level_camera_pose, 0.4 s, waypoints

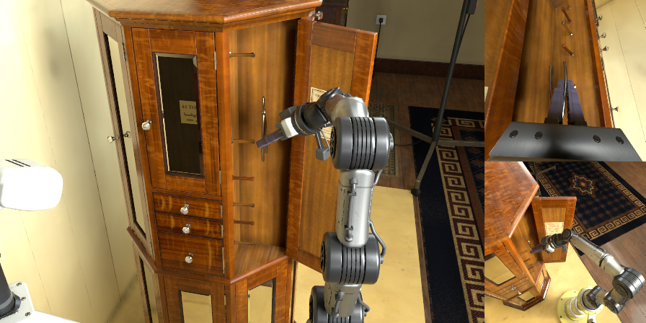R 47 569 1015, -57 64 52, -73 -10 -68, 6. Camera 1725, -1 52 85, 100 1 0
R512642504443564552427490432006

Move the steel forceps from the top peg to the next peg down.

R505655505443564552427491432000
